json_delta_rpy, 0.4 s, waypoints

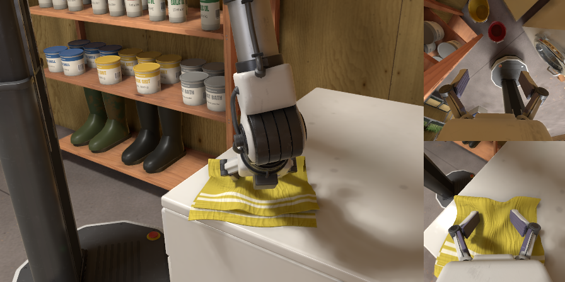R 376 -501 862, 9 73 -68, 99 -12 0, 76. L 564 247 987, 0 0 -100, 0 -100 0, 96. Camera 214 -1146 1252, 12 89 -44, 99 -16 -4

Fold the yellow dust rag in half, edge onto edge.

{"right": {"position": {"x": -7.6, "y": 0.6, "z": -2.3}, "rotation": {"roll": -0.1, "pitch": -0.1, "yaw": 18.8}, "grip": 0.77}, "left": {"position": {"x": 0.3, "y": -0.4, "z": -0.1}}}
